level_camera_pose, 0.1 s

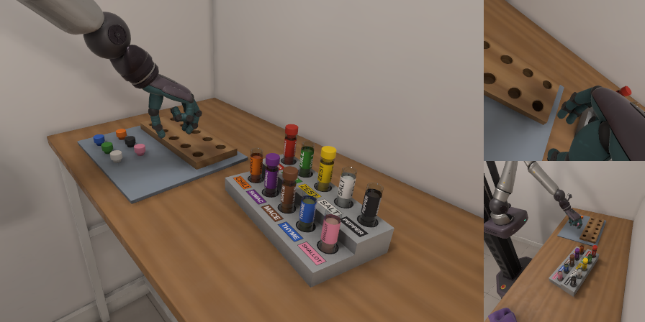R -142 310 702, 0 100 0, 83 0 55, 44, tips 15 17 124, 24 76 125, 6 76 125, -10 40 66, -21 39 59. Base. Camera 435, 1 48 88, 100 -2 0
R464577425500600500583500555044t500500500i500500500m500500500r500500500l500500500 B500500500

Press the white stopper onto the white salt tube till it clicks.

R448582432500600500583500555044m499500500l500500499
